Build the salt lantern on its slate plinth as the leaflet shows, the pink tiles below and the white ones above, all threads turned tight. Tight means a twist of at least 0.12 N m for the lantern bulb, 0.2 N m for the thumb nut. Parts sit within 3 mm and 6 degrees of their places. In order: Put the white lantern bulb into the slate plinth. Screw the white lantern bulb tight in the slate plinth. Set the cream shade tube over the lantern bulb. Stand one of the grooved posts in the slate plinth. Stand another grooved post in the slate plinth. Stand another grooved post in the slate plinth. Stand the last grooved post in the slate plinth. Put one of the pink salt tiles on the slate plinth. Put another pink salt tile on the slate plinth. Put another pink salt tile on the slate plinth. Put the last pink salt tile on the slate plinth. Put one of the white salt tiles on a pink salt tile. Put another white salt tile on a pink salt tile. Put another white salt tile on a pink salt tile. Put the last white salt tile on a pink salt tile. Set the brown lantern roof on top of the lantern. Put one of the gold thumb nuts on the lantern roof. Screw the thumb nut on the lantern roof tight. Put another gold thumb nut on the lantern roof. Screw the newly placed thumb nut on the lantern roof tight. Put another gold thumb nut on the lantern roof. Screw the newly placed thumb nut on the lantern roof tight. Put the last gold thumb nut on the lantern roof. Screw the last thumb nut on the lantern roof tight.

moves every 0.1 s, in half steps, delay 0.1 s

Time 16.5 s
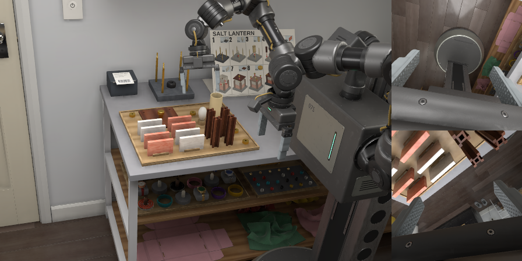C531 R516687635515592464598481494110e558618702 L562668524500600500466500594110e620586487

R500498497500500500500
R501500498
hold
hold
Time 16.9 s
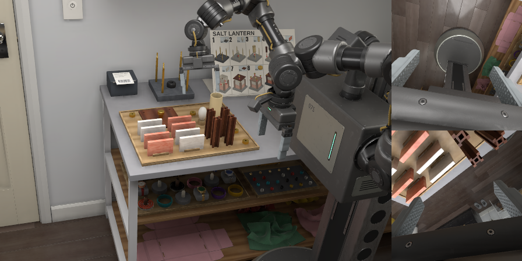C531 R516687634516592464598481494110e557618701 L562668524500600500466500594110e620586487

R501512518506502502460
R505526539512502504460
R509542563519502507460
R509554583526504512460
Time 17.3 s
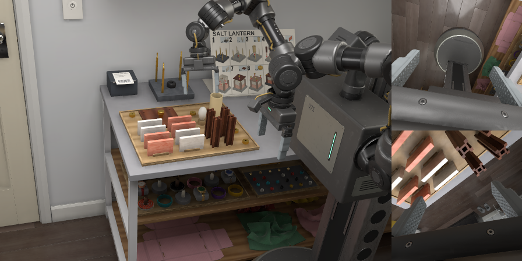C531 R517691640513594469598483492096e558618702 L562668524500600500466500594110e620586487

R511562594530504513467
R511566600530502513500
R510560591529502512500
R510554579527500511500
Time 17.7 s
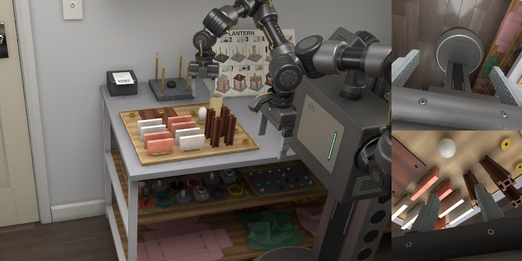C531 R519705660504599489599494487055e563621707 L562668524500600500466500594110e620586487

R508548552518500506500e505502506
R503538525509500505500e497498498
R501520508
hold
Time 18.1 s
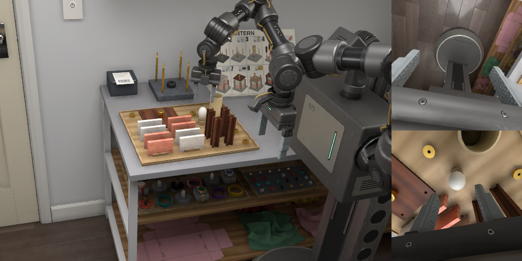C531 R520714669500600500599500487055e564623709 L562668524500600500466500594110e620586487

R500500500
hold
R500502500
R500518500
R500538500
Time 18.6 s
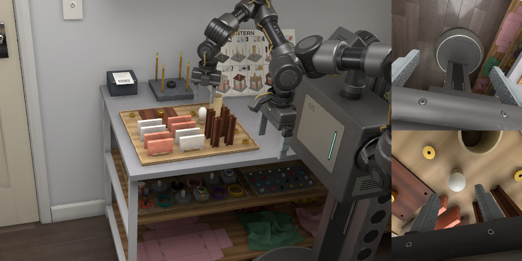C531 R520715669499600500599501487055e563623709 L562668524500600500466500594110e620586487

R500556500500500497500
R500566500
R500556500
R501538498
